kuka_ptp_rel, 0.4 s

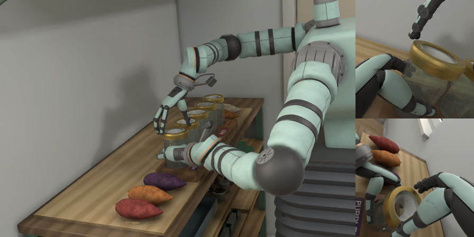R joints 93 15 -70 88 83 -77 66, 439 181 153, -1 -1 -100, 62 78 -1, 81, tips 13 -9 104, 18 87 105, 4 89 106. L joints 10 68 -34 127 1 -25 145, 437 187 74, 31 -86 -41, -94 -33 0, 71, tips 13 1 105, 17 -85 106, 3 -81 106. Torso joints 257. Base. Camera -17 1247 539, 37 -88 -30, -93 -36 -9

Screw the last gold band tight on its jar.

R: PTP_REL {A1 -4.46, A2 -5.10, A3 10.22, A4 -18.12, A5 30.80, A6 -4.37, A7 -67.58}
R: SET_index({index_x 0.0, index_y 1.0, index_z -0.5})
L: PTP_REL {A1 -0.08, A2 0.02, A3 0.06, A4 -0.01, A5 -0.05, A6 0.08, A7 0.01}
L: GRIP(55.8)
